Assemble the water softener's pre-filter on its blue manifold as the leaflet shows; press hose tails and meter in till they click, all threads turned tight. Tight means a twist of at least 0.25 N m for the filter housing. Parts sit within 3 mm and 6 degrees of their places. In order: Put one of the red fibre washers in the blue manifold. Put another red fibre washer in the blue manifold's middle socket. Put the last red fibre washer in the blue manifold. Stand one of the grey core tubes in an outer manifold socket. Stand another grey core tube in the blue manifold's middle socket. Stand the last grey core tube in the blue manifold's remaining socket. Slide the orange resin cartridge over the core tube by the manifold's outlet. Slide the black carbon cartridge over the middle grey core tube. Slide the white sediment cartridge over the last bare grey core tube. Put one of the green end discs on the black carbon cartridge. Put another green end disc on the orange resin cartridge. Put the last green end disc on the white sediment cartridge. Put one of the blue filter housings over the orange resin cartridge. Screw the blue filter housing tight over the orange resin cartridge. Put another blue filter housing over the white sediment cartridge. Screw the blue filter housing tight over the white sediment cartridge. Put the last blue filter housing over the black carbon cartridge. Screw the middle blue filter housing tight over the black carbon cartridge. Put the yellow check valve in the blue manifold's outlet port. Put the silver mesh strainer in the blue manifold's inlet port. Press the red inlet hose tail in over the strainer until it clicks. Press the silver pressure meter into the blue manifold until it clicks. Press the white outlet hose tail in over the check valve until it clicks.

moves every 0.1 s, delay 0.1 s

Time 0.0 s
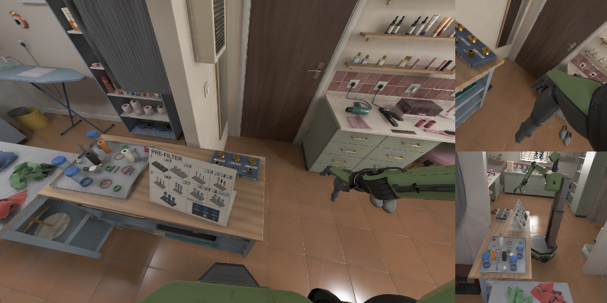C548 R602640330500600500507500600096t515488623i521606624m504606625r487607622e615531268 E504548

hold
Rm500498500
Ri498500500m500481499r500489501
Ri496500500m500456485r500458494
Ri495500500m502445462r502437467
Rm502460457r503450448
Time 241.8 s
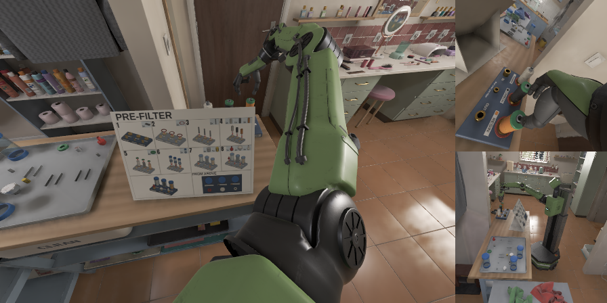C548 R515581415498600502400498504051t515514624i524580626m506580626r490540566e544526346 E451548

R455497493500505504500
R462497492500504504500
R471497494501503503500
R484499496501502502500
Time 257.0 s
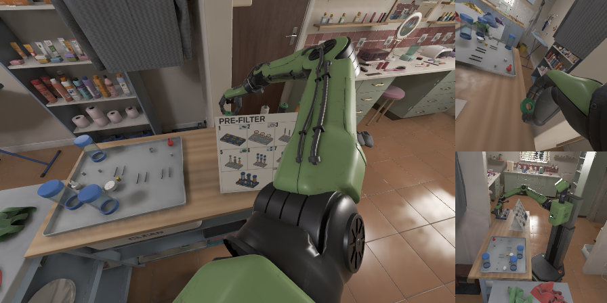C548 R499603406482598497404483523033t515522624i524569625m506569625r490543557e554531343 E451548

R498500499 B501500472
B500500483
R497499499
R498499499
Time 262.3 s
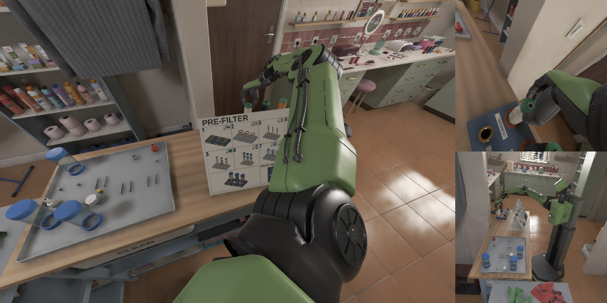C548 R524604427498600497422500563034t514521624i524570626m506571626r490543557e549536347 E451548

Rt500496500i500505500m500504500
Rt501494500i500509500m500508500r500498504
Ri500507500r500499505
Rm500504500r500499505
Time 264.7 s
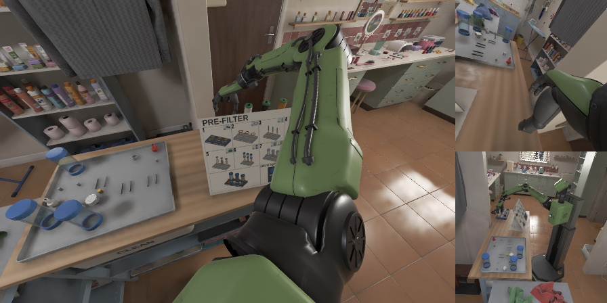C548 R495599405489599493403491521071t515504624i524590626m507589626r490540566e548527345 E451548

hold
hold
B500500505
B500500513
B500500523
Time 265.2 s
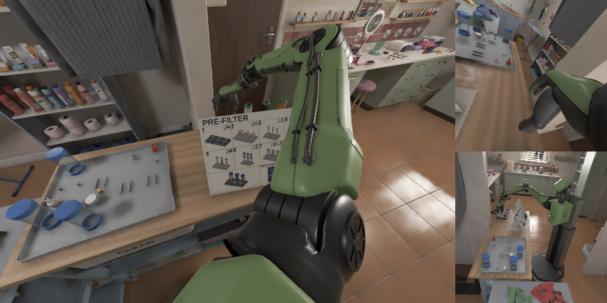C548 R495599405489599493403491521071t515504624i524590626m507589626r490540566e548527344 E451548

R498500499 B500500532
B500500542
R498499499 B500500550
B500500557
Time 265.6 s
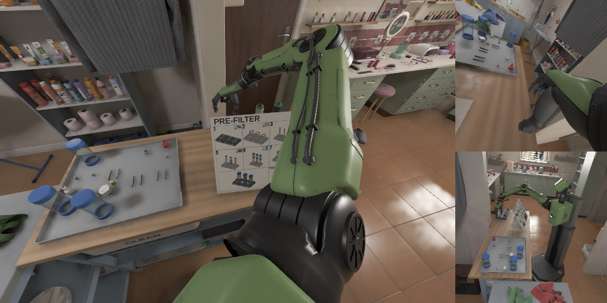C548 R495599405489599493403490521071t515504624i524590626m507589626r490540566e546527345 E451548

B500500563
R499500499 B500500569
B500500574
B500500579
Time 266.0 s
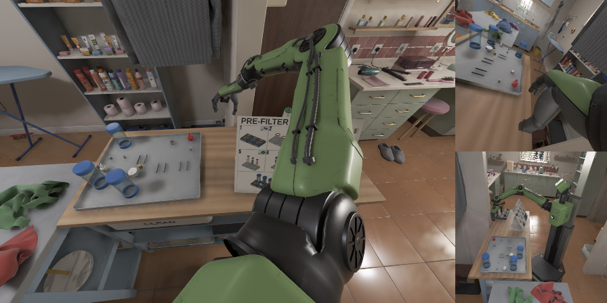C548 R494599405489599492403491521071t515504624i524590626m507589626r490540566e545527345 E451548

B500500582
B500500583
B500500583
B500500584
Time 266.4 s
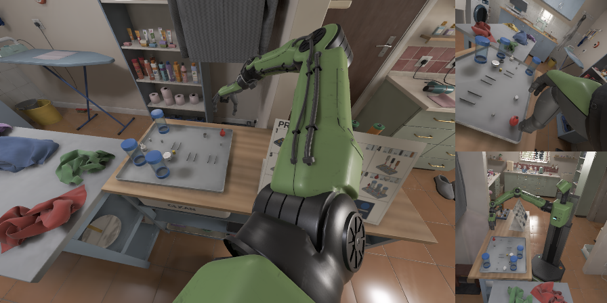C548 R494599405489599492403491521071t515504624i524590626m507589626r490540566e548527344 E451548

B500500582
B500500579
B500500575
B500500570
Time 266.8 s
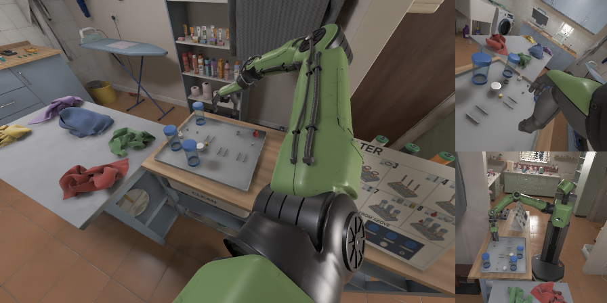C548 R494599405489599492403491521071t515504624i524590626m507589626r490540566e548527344 E451548

B500500565
B500500558
B500500551
B500500542
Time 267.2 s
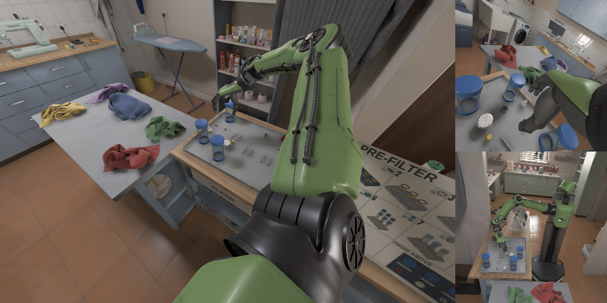C548 R494599405489599492403491521071t515504624i524590626m507589626r490540566e548527344 E451548

R501499500 B500500533
R501500500500500500500 B500500524
R501500500 B500500515
R502500500
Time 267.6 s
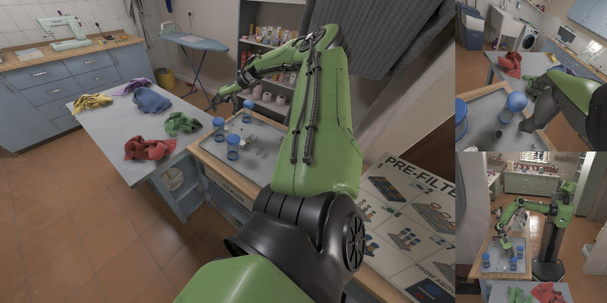C548 R494599405489599492403491521071t515504624i524590626m507589626r490540566e548527345 E451548

hold
hold
hold
hold
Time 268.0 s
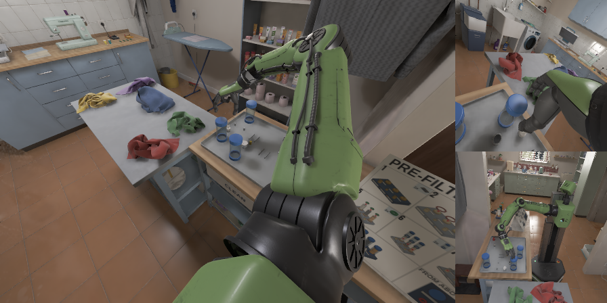C548 R495599405489599492403491521071t515504624i524590626m507589626r490540566e548527344 E451548

R508500511502503498500
R519500523505506497500
R527500532507509495500
R532500536508510494500
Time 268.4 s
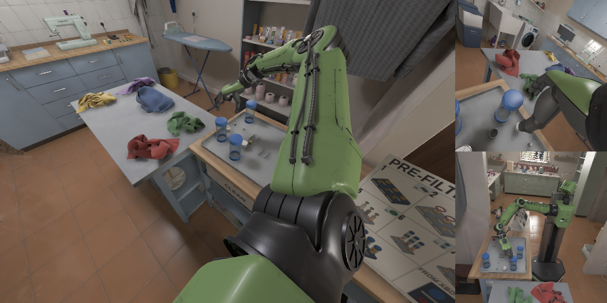C548 R500600411491600497404492526071t515504624i524590626m507590626r490540566e548528345 E451548

R534499537508511494500
R535497535509511494500e496508503
R537496534509512493500
R537495532510511492500
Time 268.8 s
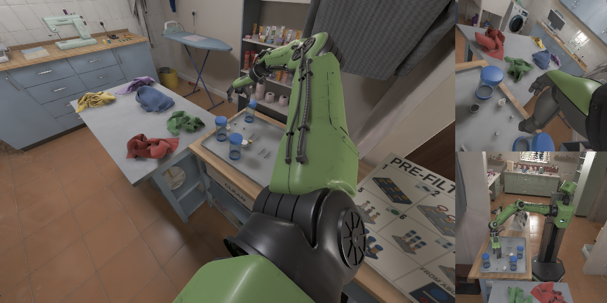C548 R515598427501600510409497541071t515504624i524590626m507590626r490540566e546532346 E451548

R532497527509510493500
R525498522508508494500
R516503515505507495500
R509508508503505497500
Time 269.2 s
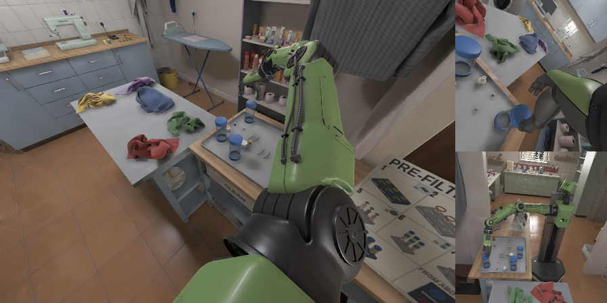C548 R527597437510597520414499552071t515504624i524590626m507590626r490540566e545534347 E451548

R503507504501503498500
R501504501
hold
hold
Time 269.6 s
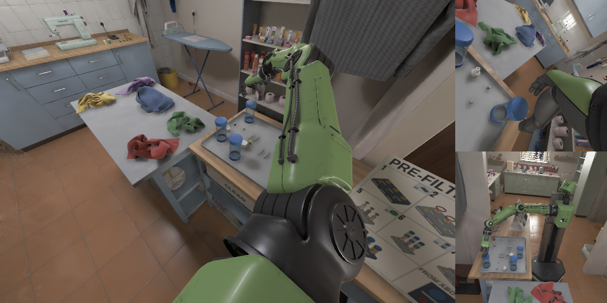C548 R530600439515597521417500556071t515504624i524590626m507590626r490540566e544536348 E451548

hold
hold
R498500500
hold
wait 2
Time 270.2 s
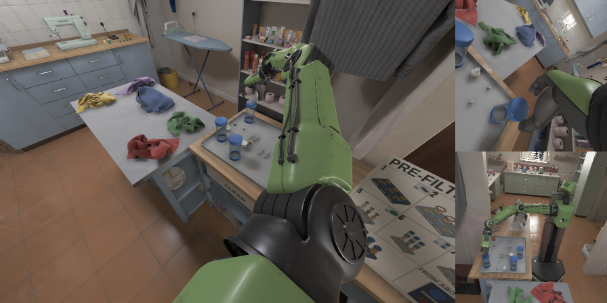C548 R529600439515597521417500556071t515504624i524590626m507590626r490540566e544536348 E451548

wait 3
R500507500500503500500
R501515500500505500500
R501519500500506500500
R500518500501507500500
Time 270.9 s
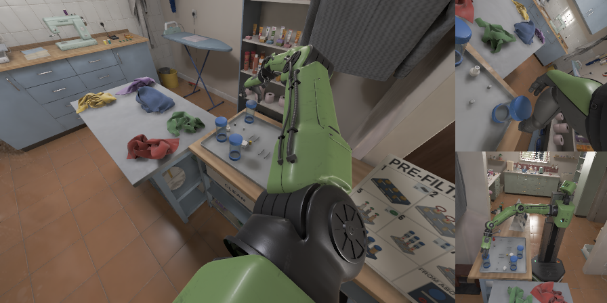C548 R530604439516597520420501560071t515504624i524590626m507590626r490540566e544536348 E451548

R500516500501507500500
R500515500500506500500
R500510500
R499503501500501500500
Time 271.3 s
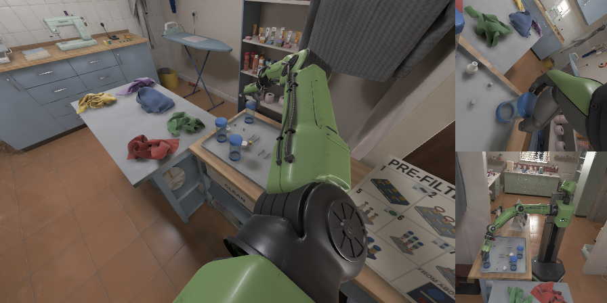C548 R530611439518597519426500567071t515504624i524590626m507590626r490540566e544537349 E451548

hold
hold
Rt500505500i500497500m500496500
Rt500513500i500490500m500488500
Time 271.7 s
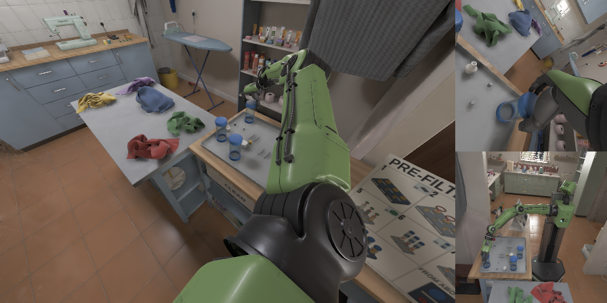C548 R530611439518597519426500567071t515504624i524590626m507589626r490540566e544538349 E451548

Ri500490500m500488500
Rt500509500i500490500m500495500
Rt500498500i500499500m500500499
Rt500508499i499497499m499495498r500500499
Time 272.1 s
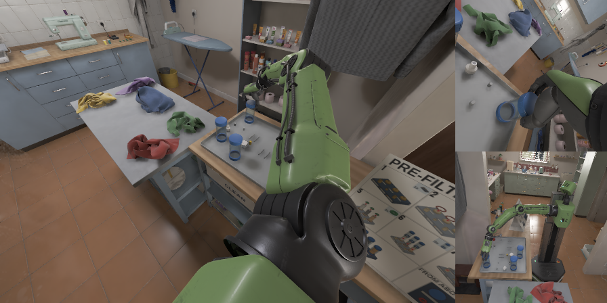C548 R530611439518597519426500567054t515512625i524580626m507581626r490540566e544538348 E451548

Rt501519498i499492499m499489498r500500497
Rt502527495i499488498m499487497
Rr500500497
Rt502527494i499486498m500485497r500500497
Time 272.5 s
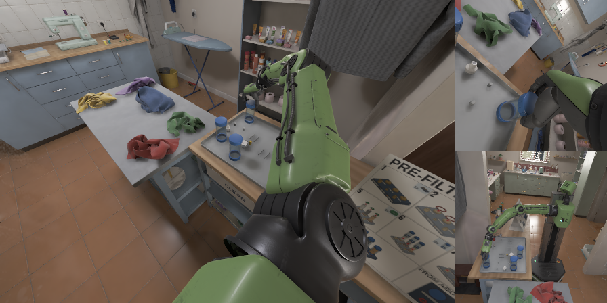C548 R530611439517597519426500567051t515514624i524580625m506580625r490540563e544538348 E451548

Rr500500497
Rt501526495r500500497
hold
R500498500r500501497
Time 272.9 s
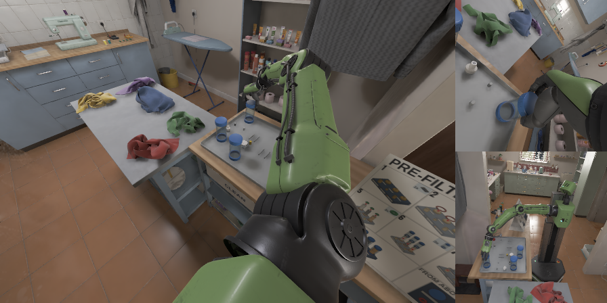C548 R530611439518597519426500567051t515514624i524580625m506579625r490540559e544538348 E451548

R499489499500496500500
R498478498500492501500
R493475496499491502500r500501499
R485476493498491502500
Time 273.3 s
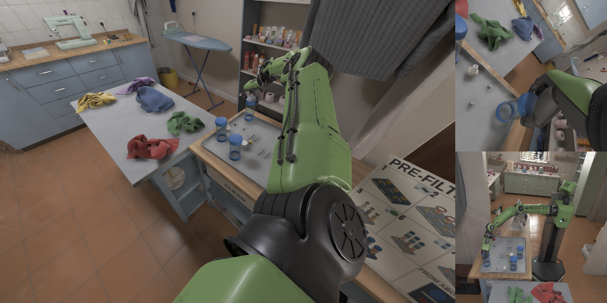C548 R528604439514597520420499560051t515514624i524580625m506579625r490541557e545536348 E451548

R473474490497489503500
R465472486496487503500r499501499
R461470482495486503500
R461468480495486503500
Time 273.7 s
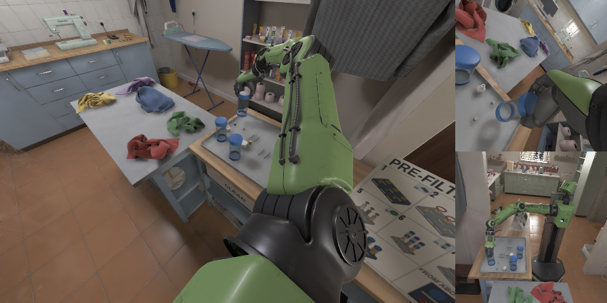C548 R515593433507598516411499545051t515514624i524579625m506579625r489543556e541530347 E451548

R462468478496487503500
R463468477496487503500
R464470475496487502500
R465472472496487501500
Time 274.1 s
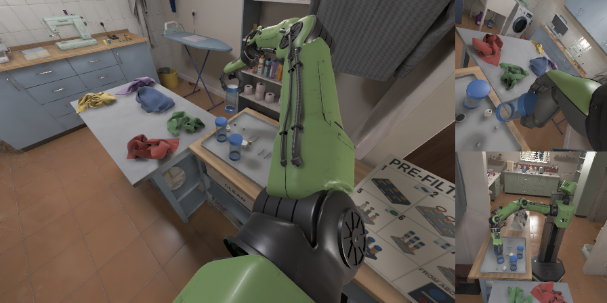C548 R501581425501599512404498529051t515514624i524579625m506579625r489543556e538524346 E451548

R465477468495486501500
R467481465495486500500
R473486468495488500500
R481490475496491500500
